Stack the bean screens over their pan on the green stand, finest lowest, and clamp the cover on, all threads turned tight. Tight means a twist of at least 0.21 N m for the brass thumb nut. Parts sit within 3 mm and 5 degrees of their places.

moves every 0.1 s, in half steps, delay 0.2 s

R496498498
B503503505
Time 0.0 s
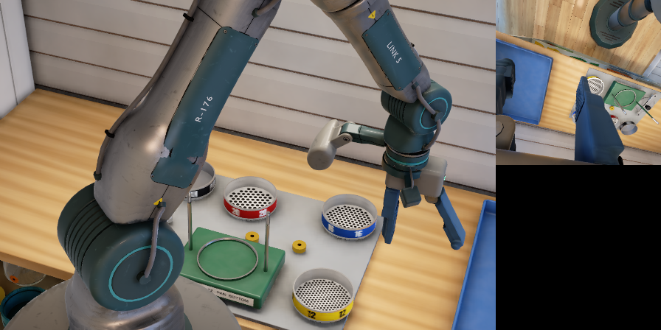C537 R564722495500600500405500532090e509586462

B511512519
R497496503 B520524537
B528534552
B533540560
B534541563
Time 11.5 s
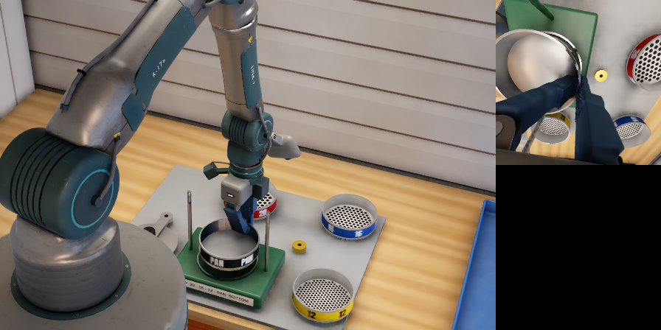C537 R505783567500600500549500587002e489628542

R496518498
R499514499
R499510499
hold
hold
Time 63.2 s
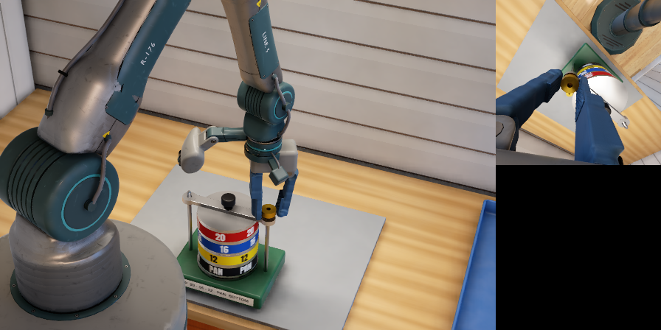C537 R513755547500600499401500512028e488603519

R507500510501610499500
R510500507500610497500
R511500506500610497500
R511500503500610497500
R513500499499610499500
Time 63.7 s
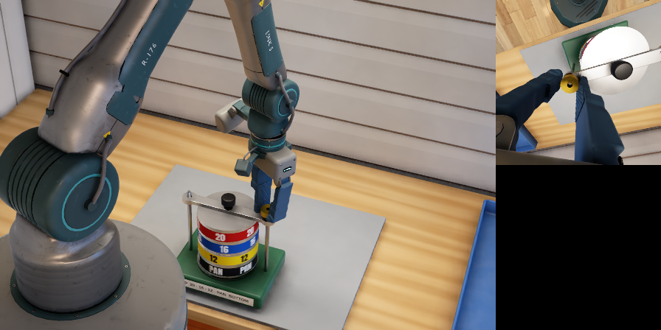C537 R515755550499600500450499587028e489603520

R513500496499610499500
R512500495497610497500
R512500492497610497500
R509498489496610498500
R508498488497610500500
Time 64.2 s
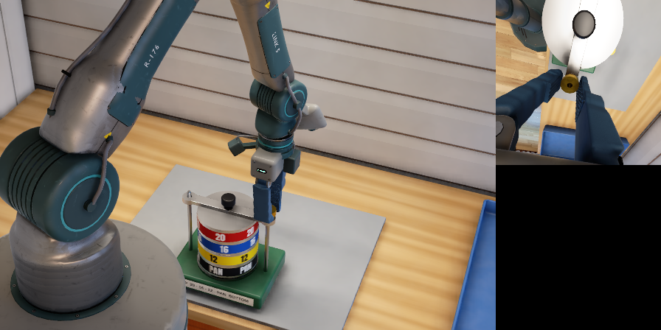C537 R518755550500600501558499582028e491604519

R503498486497608500500
R502498485497608500500
R499498484497608500500
R496498484497604500500
R495498488499586501500
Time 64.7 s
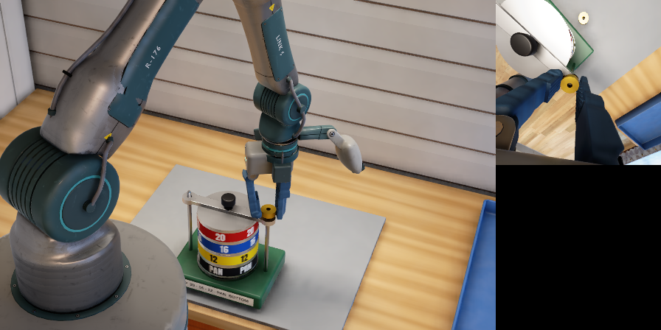C537 R520755546501600501600500492028e492604518

R495498491499560501500
R496498496499532501500
R497498497
hold
hold
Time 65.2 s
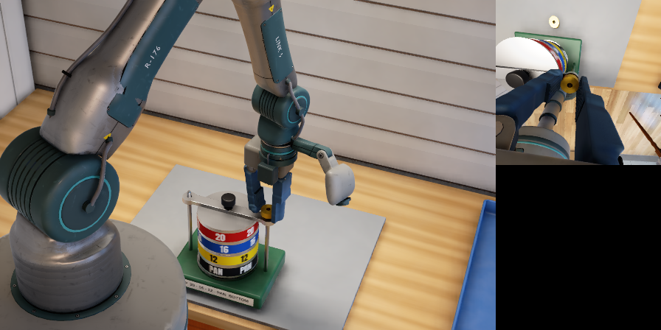C537 R519755545501600501585500447028e492603517

R497498497499500501510
R497498497499500501509
hold
hold
R499498499500498500500
R500498497500494500500
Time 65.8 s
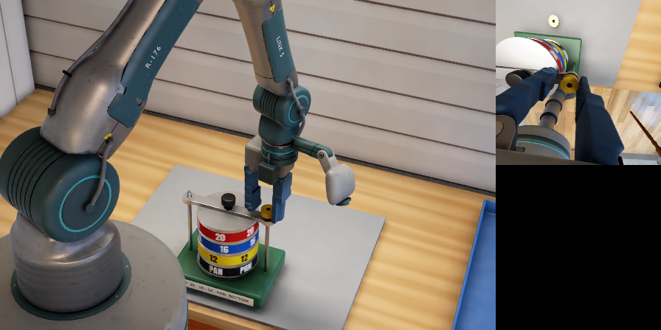C537 R519755545500600500585500447037e492603517

R501498499501478499500
R503498503501454499500
R501498507501426501500
R500496511501402501500
R498496513500390500500
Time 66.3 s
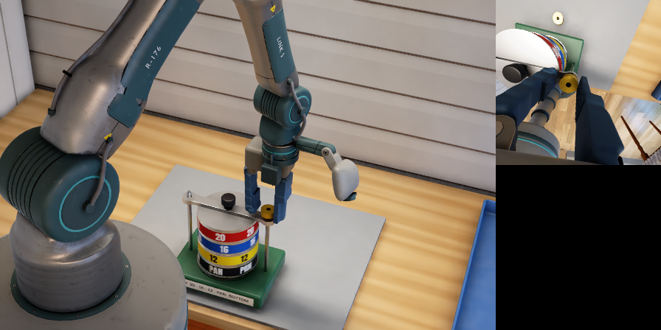C537 R520755545500600500595500470037e492604518

R494496514501386499500
R491498514503386500500
R488498511501386501500
R487498507500386500500
R484496504501386501500
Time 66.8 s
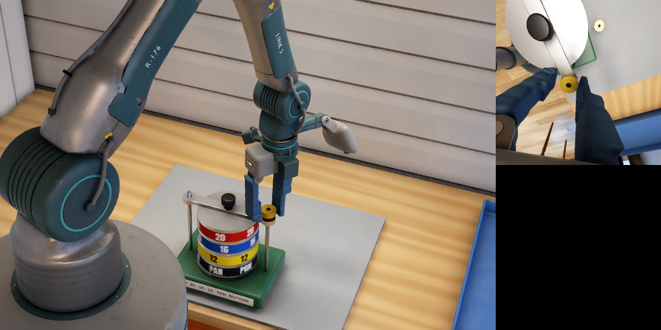C537 R519755549500600500574500568037e491605520

R482496501501386501500
R482498498501386501500
R483498497501386501500
R485498492501386501500
R486498488501386501500
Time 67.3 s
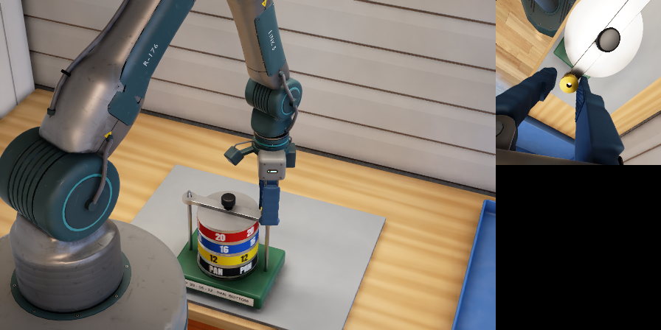C537 R515755550500600500475500597037e489604521

R488498487501386501500
R491496484500386500500
R492496483500386500500
R495498483501386501500
R501498483501386501500
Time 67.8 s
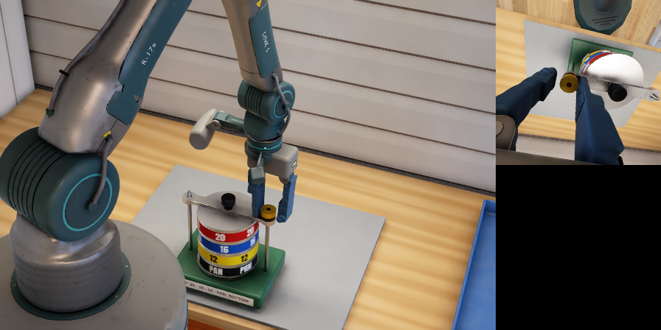C537 R513755547500600500403500523037e488602519

R503498483500386500500
R506498486500386500500
R509498486500384500500
R512496489500384500500
R512496492500386500500
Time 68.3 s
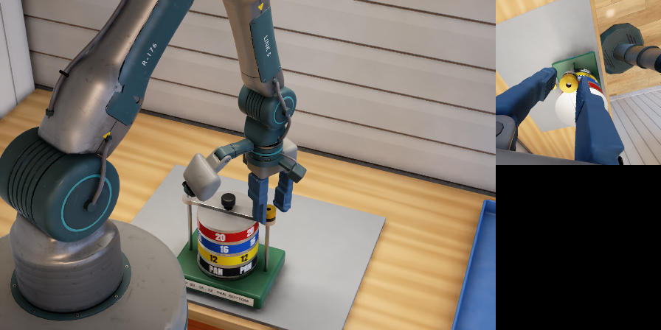C537 R513755544500600501426500433037e489602518

R513498496500386500500
R513498499501396499500
R508498503501414499500
R503498503501444499485
R500498500499476499500
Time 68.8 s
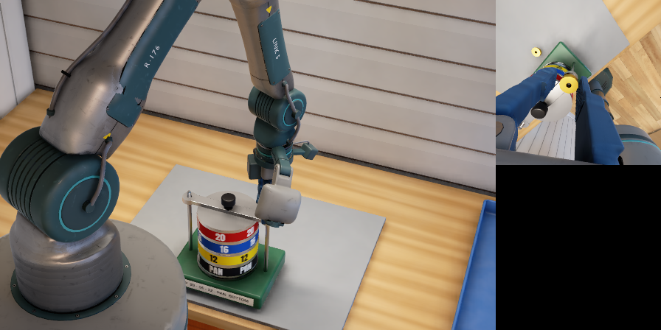C537 R518755543499600500530501405037e492603517

R500498500499494499500
R499498499
R497498497501514499500
R494498497501534499500
R492498497500560500500
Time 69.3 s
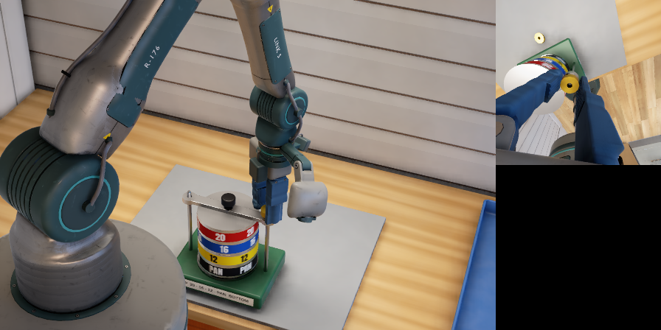C537 R518755543500600500547500411028e492603517

R487498498500588500500
R486498499500604500500
R486498502500608500500
R487498504500608500500
R488498505500608500500
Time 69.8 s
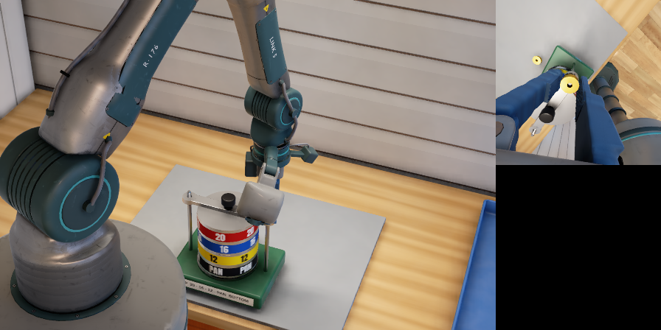C537 R516755543500600500485500401028e491602517

R488498508501608501500
R493498510501610501500
R494498511500610500500
R497498511501608499500
R500498511501608499500
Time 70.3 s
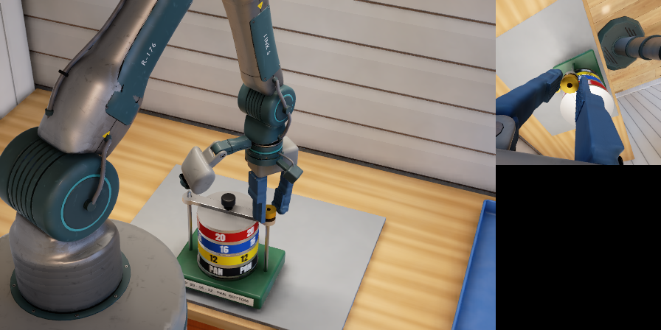C537 R513755545500600499408500462028e489602519

R502498511501608499500
R505498509501610499500
R507498507501610499500
R508498506500608497500
R511498503500608497500
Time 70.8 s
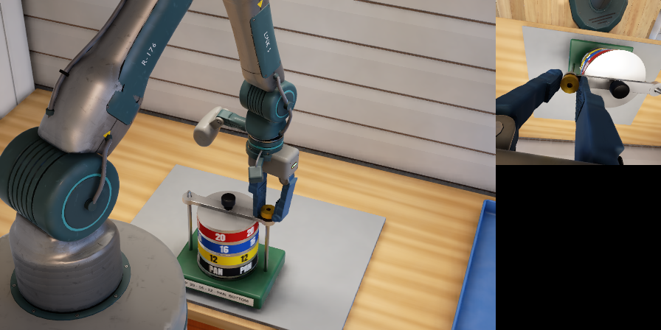C537 R514755549499600500420500560028e489603520

R511498500500608497500
R511498498499608499500
R512498495497608497500
R510498493497608497500
R509498489499608499500
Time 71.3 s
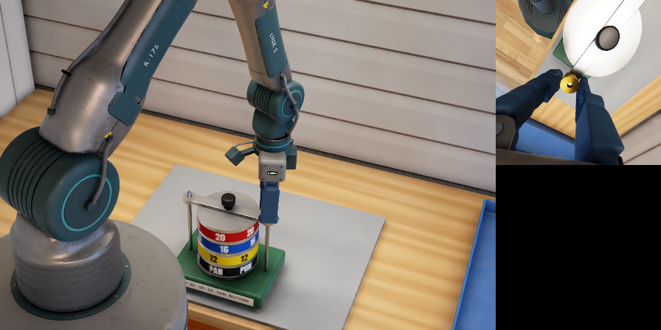C537 R517755550499600501510499599028e490604520

R508498488497610500500
R505498487497610500500
R503498486497608500500
R499498484497608500500
R498498486497608500500
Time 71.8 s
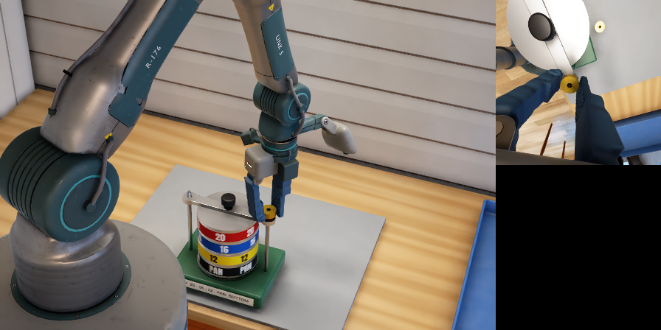C537 R520755548500600501591500542028e492604519

R496498487497596500500
R495498488497574500500
R496498493499546501510
R496498496499518501509
hold
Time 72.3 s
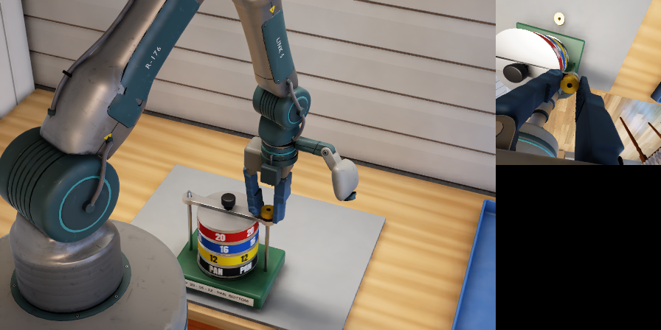C537 R519755545500600501587500451028e492604517

R499498499500500500500
hold
hold
R499496499500496500500
R500496497500488500500
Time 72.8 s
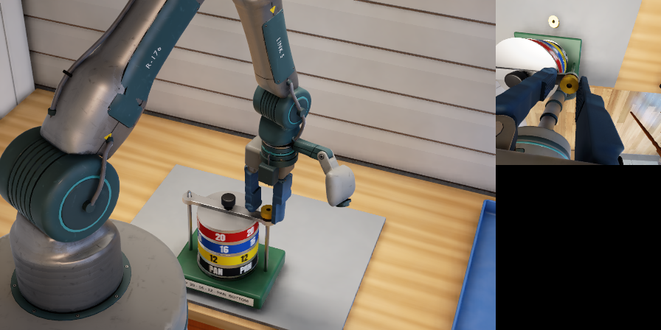C537 R520755545500600500585500447037e492604517

R503496500500466500500
R503498506500440500500
R501498510500412500500
R498498513501394499500
R495496513503388500500
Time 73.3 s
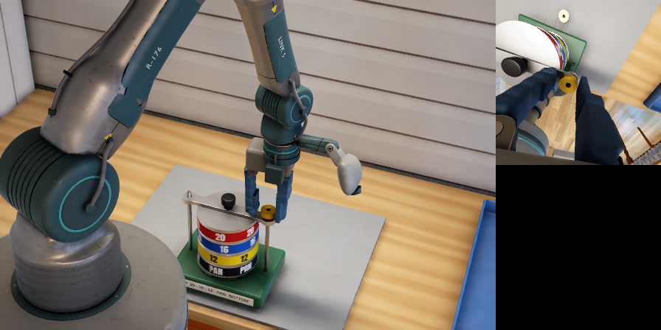C537 R520755546500600500598500479037e492604518

R492496512501386501500
R490498512501386501500
R487498509501386501500
R486498505503386500500
R483496502503386500500
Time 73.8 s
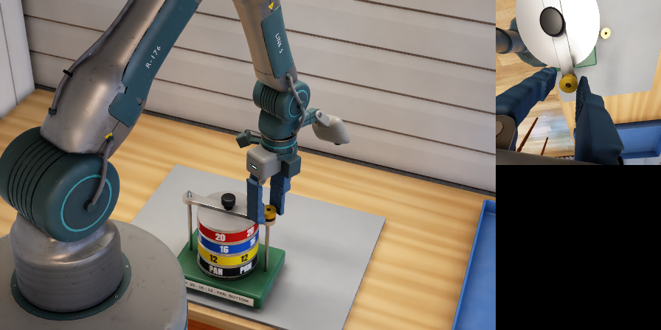C537 R519755550500600500557501582037e491605520

R482496498500386500500
R483498497500386500500
R485498495501386501500
R485498492501386501500
R486498488501386501500
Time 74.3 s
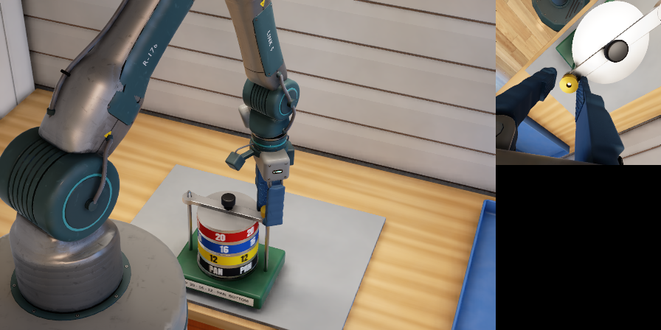C537 R515755550500600500454500589037e489604521

R488498484500386500500
R492498483500386500500
R495498483499386501500
R499496482499386501500
R501496483501384501500
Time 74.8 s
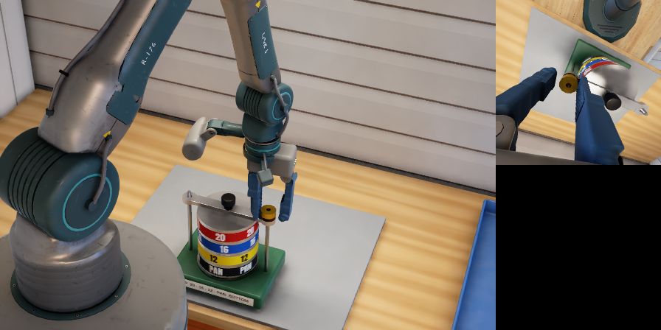C537 R513755547500600500400500502037e488603520

R505498485501384501500
R508498485500386500500
R510498488500386500500
R512498492500386500500
R513498496500386500500
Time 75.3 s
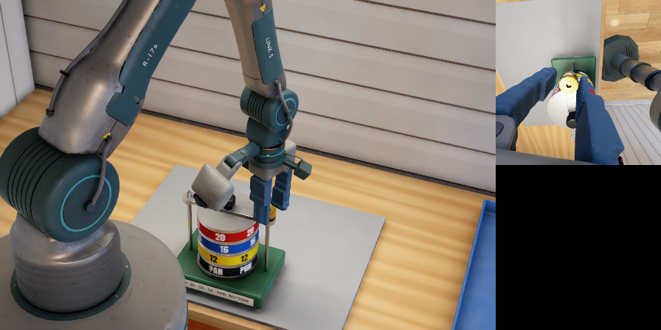C537 R514755543500600500443500418037e490602518

R511496498501388499500
R511496500501404499500
R508498503501428499485
R503498503499460499500
R497498500499486499500
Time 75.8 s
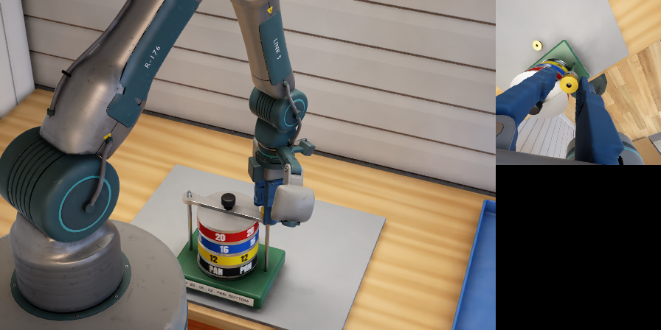C537 R518755543499600501542501409037e492603517

hold
R496498498500506500500
R494498497500524500500
R490498495501546499500
R487498495500576500500
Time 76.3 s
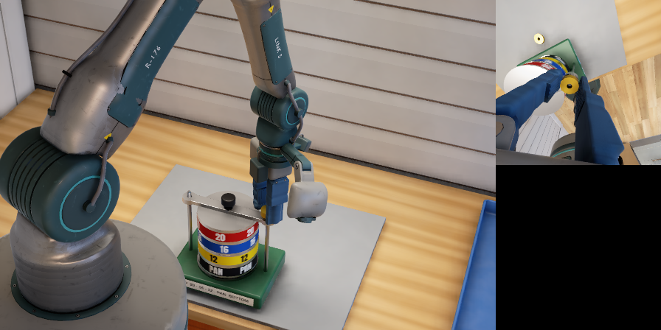C537 R518755543500600500541500409028e492603517

R485498498500598500500
R483498499500608500500
R483498502500610500500
R484498506500610500500
R487498509501610501500
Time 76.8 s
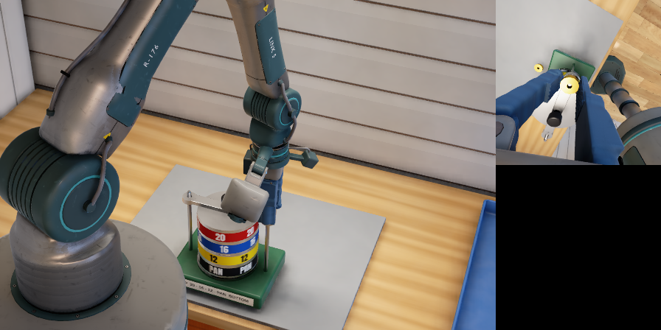C537 R515755543501600500456500410028e490602518

R488498511501610501500
R492498512501610501500
R495498513501610499500
R497498514501610499500
R501498513501610499500
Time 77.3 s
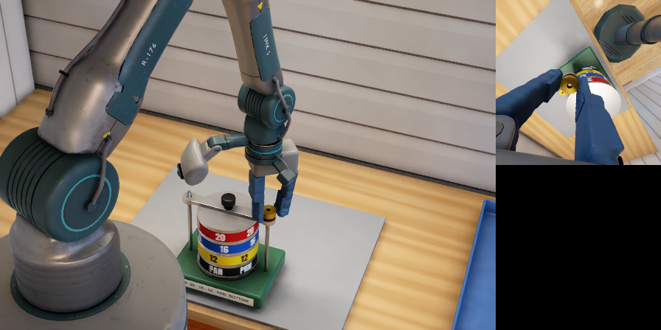C537 R513755546500600499402500481028e489603519

R504498513501608499500
R508498512501608499500
R510498510501610499500
R511498506500610497500
R513498505500610497500
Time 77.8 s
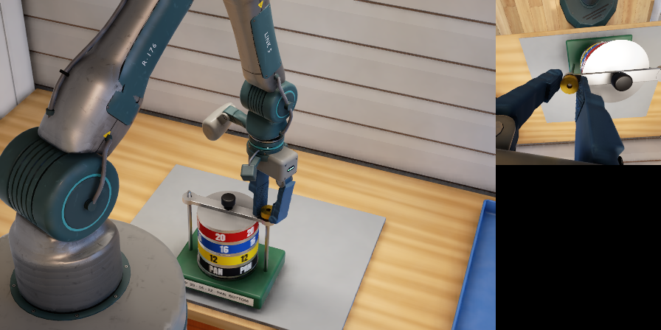C537 R514755549499600500441499581028e489604520

R514498501500610497500
R514498498499610499500
R513498493497608497500
R513498491497608497500
R510498488497610497500
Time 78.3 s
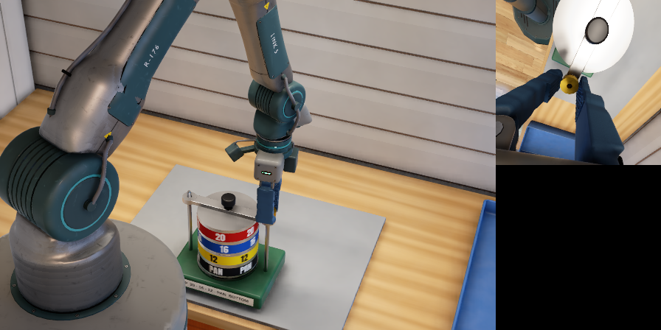C537 R518756550499600501539500592028e491605520

R509498486499610499500
R505498485497610500500
R503498483497610500500
R501498483497608500500
R498498483497604500500
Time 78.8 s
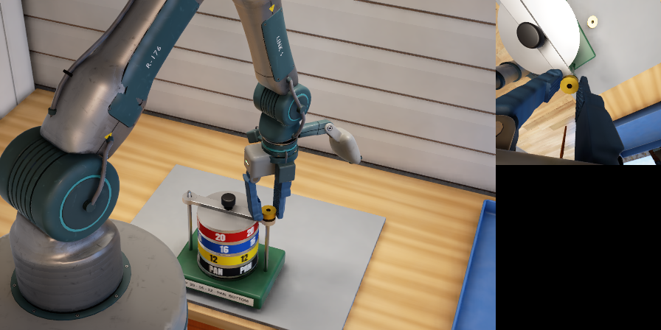C537 R520756547500600501599500513028e492604518

R495498486497586500500
R495498488497560500510
R496498493499530501509
R496498496499510501500
hold
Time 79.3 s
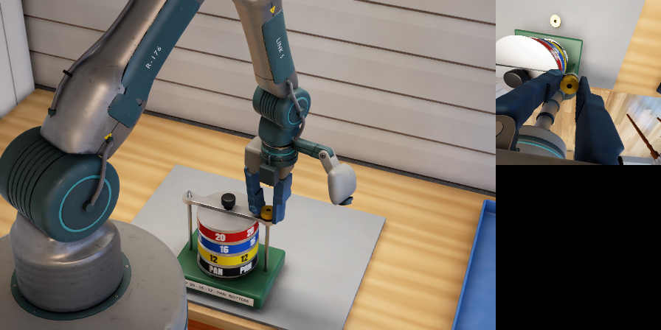C537 R520756545500600501585500448030e492604517

hold
hold
R499496499500496500500
R500496497500488500500
R503498500501464499500
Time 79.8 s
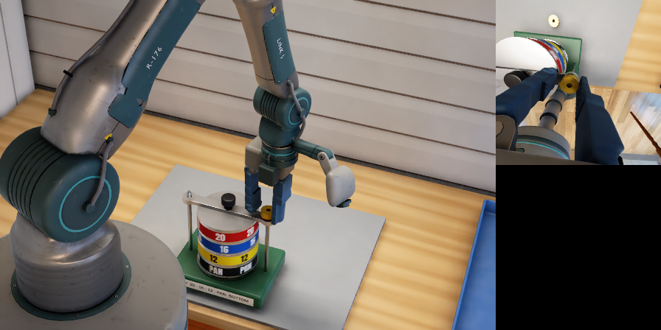C537 R519756545500600500585500448037e492604518

R503498506501440499500
R501498510500414500500
R498496513500394500500
R495496513501386501500
R492496512501386501500
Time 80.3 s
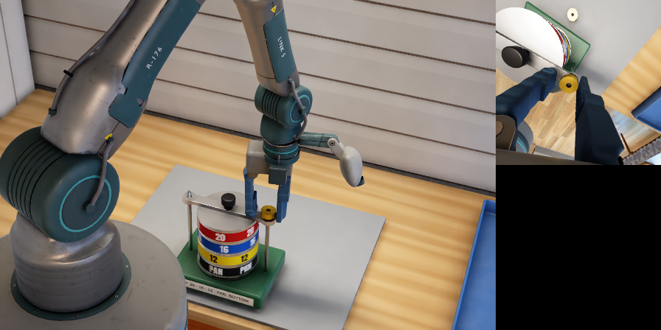C537 R520756547500600500600500499037e492604518

R490498510503386500500
R487498509503386500500
R484498506501386501500
R484498504500386500500
R483498499501386501500
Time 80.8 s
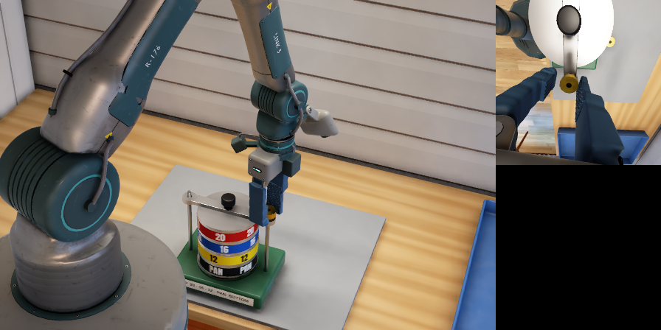C537 R518756550500600500538500593037e491605520

R483496497501386501500
R483496494501386501500
R483498491501384501500
R486498488501384501500
R489498485500386500500
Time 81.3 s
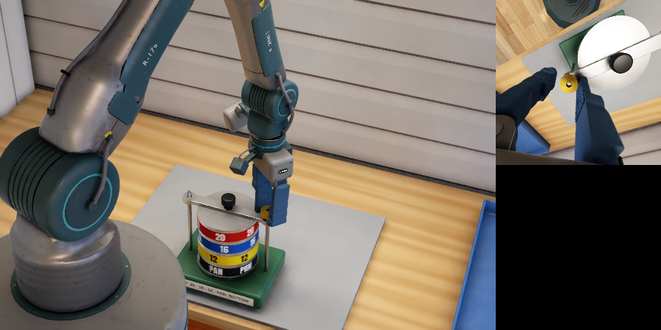C537 R514756550500600500435500576037e489604521

R492498483500386500500
R494498481501386501500
R499496482501386501500
R503496483500386500500
R505498485500386500500
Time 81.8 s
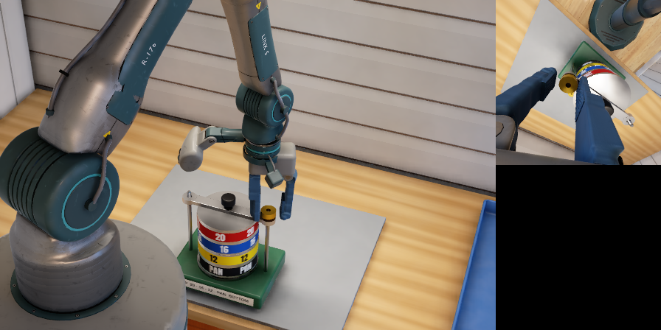C537 R512756546500600501401500489037e489603520

R506498486500384500500
R510498488500384500500
R513498491500386500500
R514498495500386500500
R511498498500388500500
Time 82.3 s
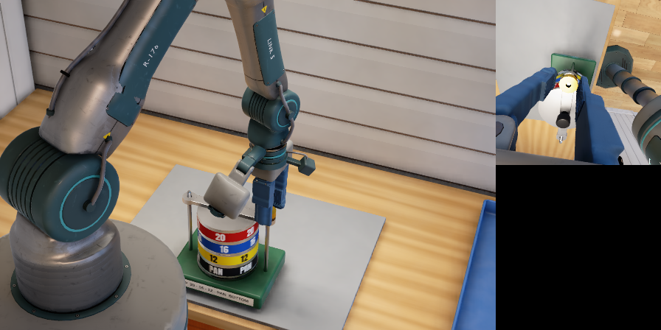C537 R515756543499600501463500407037e491603517

R510496502501404499500
R507496505501426499485
R501498501500460497500
hold
R497498497500500500500
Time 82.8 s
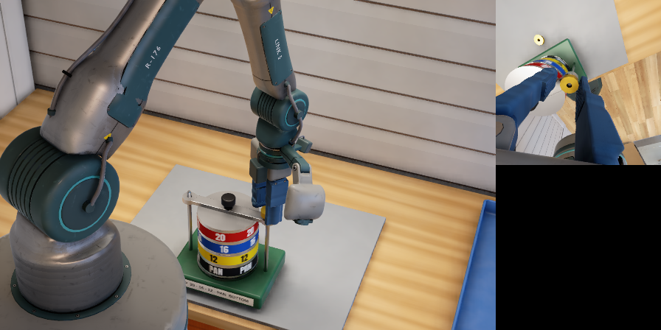C537 R518755543500600500548500412028e492603517

R497498497500504500500
R494498497500522500500
R492498497500546500500
R489498497500574500500
R486498497500596500500
